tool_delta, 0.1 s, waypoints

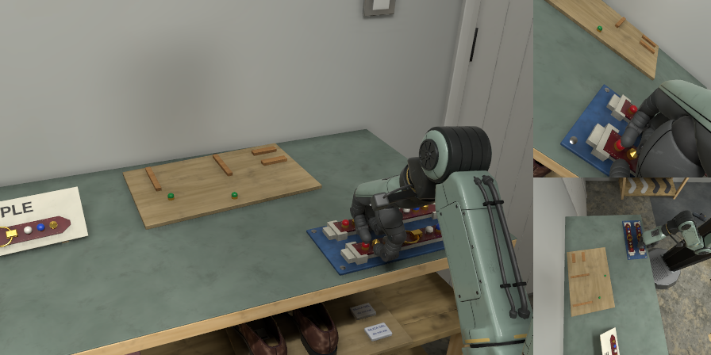R 177 513 694, 0 100 1, -35 -1 94, 8, tips 22 37 129, 23 76 132, 8 52 89, -13 48 80. Base. Camera 1393, 0 48 88, 100 1 0

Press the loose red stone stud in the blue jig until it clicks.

R500501488501500500501t500500500i499501501m500500499r500500500 B500500501
